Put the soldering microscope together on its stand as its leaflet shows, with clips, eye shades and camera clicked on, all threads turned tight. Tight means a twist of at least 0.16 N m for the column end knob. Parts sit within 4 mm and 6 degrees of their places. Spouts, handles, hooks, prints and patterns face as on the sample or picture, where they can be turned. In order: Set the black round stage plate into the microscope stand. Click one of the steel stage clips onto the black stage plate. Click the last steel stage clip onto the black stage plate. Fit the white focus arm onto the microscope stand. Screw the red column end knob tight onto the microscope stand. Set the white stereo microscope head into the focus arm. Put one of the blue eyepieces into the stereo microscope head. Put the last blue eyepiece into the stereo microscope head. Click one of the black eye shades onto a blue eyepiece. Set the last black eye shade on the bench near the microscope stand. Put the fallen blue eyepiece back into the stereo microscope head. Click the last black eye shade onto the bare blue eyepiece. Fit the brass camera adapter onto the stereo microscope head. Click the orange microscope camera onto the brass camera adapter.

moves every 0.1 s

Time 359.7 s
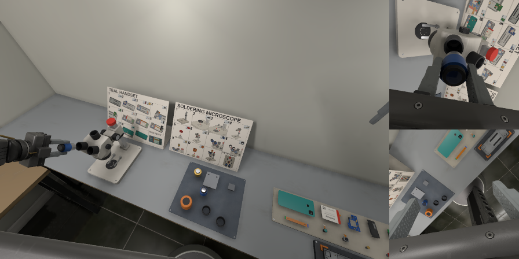C549 R613569305500600500555500416110e640498250 L371637347523575561526434571035e342558249 E507548

L495509508
hold
hold
hold
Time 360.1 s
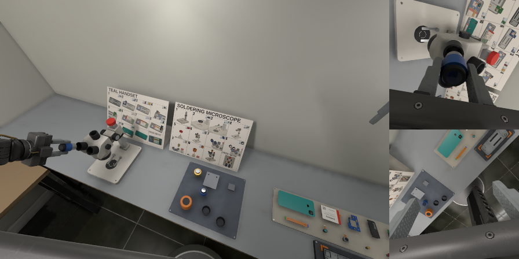C549 R613569305500600500555500416110e640498249 L369639349523576561527435571035e342558251 E507548

hold
hold
L502504504
L503509507499500501500
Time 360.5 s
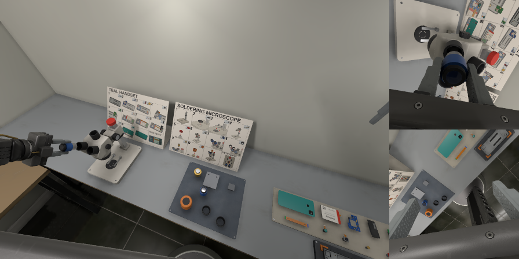C549 R613569305500600500555500416110e640498249 L370640350523576561526434571035e342558252 E507548

L504511508
L503510507
L502508506
L502506505
